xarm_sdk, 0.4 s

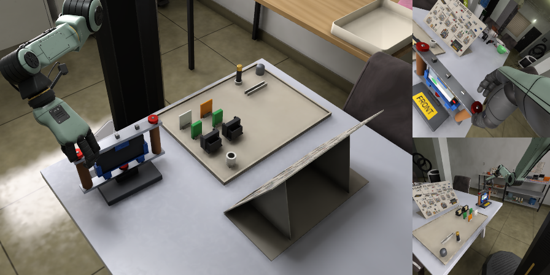R 694 -29 956, 0 0 -100, 66 75 0, 54, tips 15 17 149, 31 91 150, 8 90 150, -13 48 80. Base. Camera 1455 266 1778, -70 3 -71, 4 100 1
arm.set_servo_cartesian([694.4, -29.0, 955.8, -179.8, 0.1, 138.6])
arm.set_gripper_position(399)
arm.move_thumb(15.4, 17.4, 148.8)
arm.move_index(30.7, 90.7, 149.8)
arm.move_middle(8.0, 90.5, 149.8)
arm.move_ring(-13.3, 48.2, 79.8)
base.move(0.0, 0.0, 0.0)

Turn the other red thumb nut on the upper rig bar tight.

arm.set_servo_cartesian([684.4, -40.4, 955.2, -179.7, 0.0, 138.5])
arm.set_gripper_position(376)
arm.move_thumb(19.4, 21.0, 149.1)
arm.move_ring(-13.3, 48.1, 79.2)
base.move(0.2, 0.0, 0.0)
